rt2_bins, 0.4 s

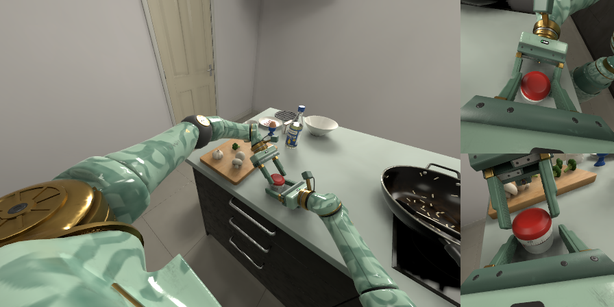R 568 187 17, 25 88 -41, 96 -27 1, 84. L 568 194 65, -18 -79 -59, -97 23 -2, 61. Camera 122 57 515, 60 52 -61, 65 -76 0

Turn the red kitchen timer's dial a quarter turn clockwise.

0 128 128 128 128 128 128 60 128 128 128 128 128 128 71
